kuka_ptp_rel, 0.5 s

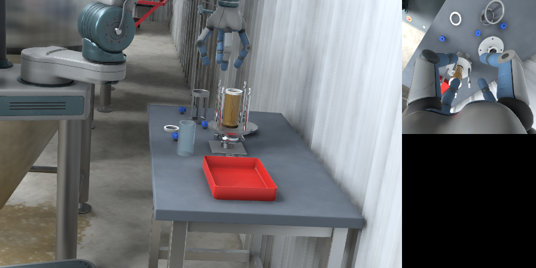R joints 40 -55 16 98 -1 66 31, 555 -7 235, 0 1 -100, 97 -26 0, 70, tips 0 -45 157, 45 0 158, 0 44 158, -44 0 157. Torso joints 586. Camera -151 -1603 577, 36 88 -31, 93 -35 10

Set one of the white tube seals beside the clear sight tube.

PTP_REL {A1 9.08, A2 1.19, A3 1.97, A4 -1.77, A5 0.15, A6 -0.15, A7 -10.41}
GRIP(70.3)
